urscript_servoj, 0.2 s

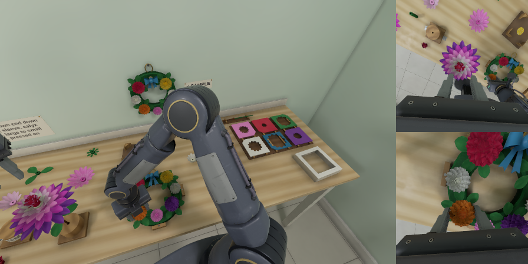R joints -29 50 11 107 -38 42 60, 360 41 50, 0 0 -100, 17 -99 0, 51. L joints -20 14 -17 80 -16 88 15, 447 268 343, 0 0 -100, 20 -98 0, 36. Torso joints 508. Base. Camera 44 -37 723, 62 -33 -71, -47 -88 0
servoj([-0.5142, 0.8791, 0.1906, 1.8752, -0.6613, 0.7386, 1.0518]) # right
rq_move(137) # right
servoj([-0.3503, 0.2364, -0.3028, 1.3971, -0.2775, 1.5418, 0.2661]) # left
rq_move(172) # left
set_torso([0.508])
set_base([0.000, 0.000, 0.0000])

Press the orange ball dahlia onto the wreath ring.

servoj([-0.5143, 0.8929, 0.1831, 1.8736, -0.6672, 0.7264, 1.0544]) # right
rq_move(144) # right
set_base([0.000, 0.000, -0.0001])
